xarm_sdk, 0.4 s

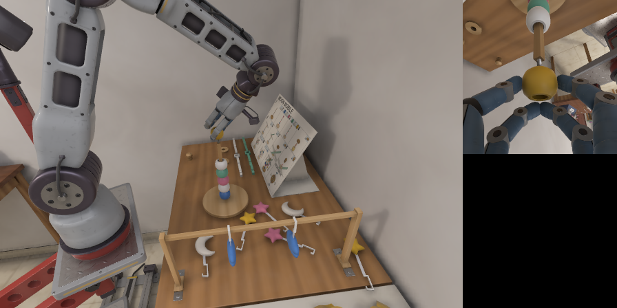R 689 56 1063, -39 51 -77, -79 -61 0, 36, tips 18 -26 146, 18 26 146, -18 5 146, -18 -5 145. Base. Camera 457 -575 1382, 35 77 -53, 89 -45 -8
arm.set_servo_cartesian([688.6, 55.7, 1063.0, -179.9, 39.8, -52.4])
arm.set_gripper_position(242)
arm.move_thumb(18.4, -25.8, 146.3)
arm.move_index(18.4, 26.1, 146.4)
arm.move_middle(-18.4, 5.1, 145.5)
arm.move_ring(-18.4, -5.3, 145.5)
base.move(0.0, 0.0, 0.0)

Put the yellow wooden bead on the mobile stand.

arm.set_servo_cartesian([688.6, 56.0, 1055.4, -179.4, 39.9, -52.0])
arm.set_gripper_position(144)
arm.move_thumb(18.3, -10.7, 141.8)
arm.move_index(18.4, 3.5, 139.3)
arm.move_middle(-18.4, -13.5, 135.1)
arm.move_ring(-18.4, 13.3, 135.1)
base.move(-0.1, -0.1, 0.0)
